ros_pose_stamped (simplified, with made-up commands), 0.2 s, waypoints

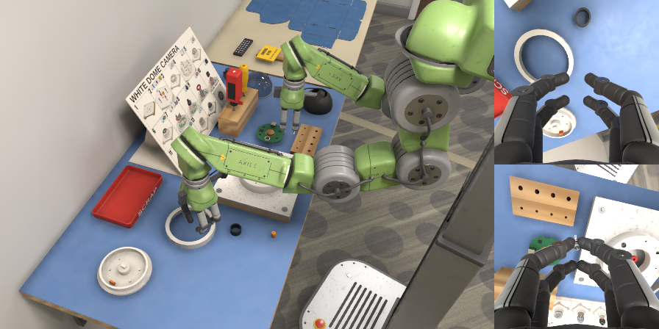R 447 -29 135, 0 -1 -100, -48 88 -1, 1, tips 18 -8 146, 18 8 147, -18 7 146, -18 -7 146. L 441 406 130, 0 0 -100, -96 28 0, 19, tips 18 18 146, 18 -18 146, -18 -18 146, -18 18 146. Base. Camera -27 900 1042, 38 -57 -72, -82 -57 2
right_pose: {position: {x: 0.4467, y: -0.0288, z: 0.1354}, orientation: {x: 0.245, y: -0.969, z: 0.003, w: 0.002}}
right_gripper: {position: 0.0006}
right_thumb: {thumb_x: 0.0184, thumb_y: -0.0082, thumb_z: 0.1465}
right_index: {index_x: 0.0184, index_y: 0.0083, index_z: 0.1469}
right_middle: {middle_x: -0.0184, middle_y: 0.0070, middle_z: 0.1457}
right_ring: {ring_x: -0.0184, ring_y: -0.0069, ring_z: 0.1458}
left_pose: {position: {x: 0.4412, y: 0.4057, z: 0.1305}, orientation: {x: 0.602, y: -0.799, z: 0.000, w: 0.001}}
left_gripper: {position: 0.0194}
left_thumb: {thumb_x: 0.0185, thumb_y: 0.0176, thumb_z: 0.1463}
left_index: {index_x: 0.0184, index_y: -0.0178, index_z: 0.1464}
left_middle: {middle_x: -0.0184, middle_y: -0.0178, middle_z: 0.1464}
left_ring: {ring_x: -0.0184, ring_y: 0.0180, ring_z: 0.1463}
base: {forward: 0.0000, left: 0.0000, turn_left: 0.000}

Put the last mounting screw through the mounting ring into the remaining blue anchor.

right_pose: {position: {x: 0.4385, y: 0.0177, z: 0.1380}, orientation: {x: 0.319, y: -0.948, z: -0.001, w: 0.002}}
right_gripper: {position: 0.0000}
right_thumb: {thumb_x: 0.0184, thumb_y: -0.0064, thumb_z: 0.1456}
right_index: {index_x: 0.0184, index_y: 0.0051, index_z: 0.1457}
right_middle: {middle_x: -0.0184, middle_y: 0.0055, middle_z: 0.1451}
right_ring: {ring_x: -0.0184, ring_y: -0.0054, ring_z: 0.1451}
left_pose: {position: {x: 0.4411, y: 0.4059, z: 0.1303}, orientation: {x: 0.602, y: -0.799, z: 0.000, w: 0.001}}
left_gripper: {position: 0.0197}
left_thumb: {thumb_x: 0.0185, thumb_y: 0.0177, thumb_z: 0.1462}
left_index: {index_x: 0.0184, index_y: -0.0186, index_z: 0.1466}
left_middle: {middle_x: -0.0184, middle_y: -0.0174, middle_z: 0.1464}
left_ring: {ring_x: -0.0184, ring_y: 0.0186, ring_z: 0.1463}
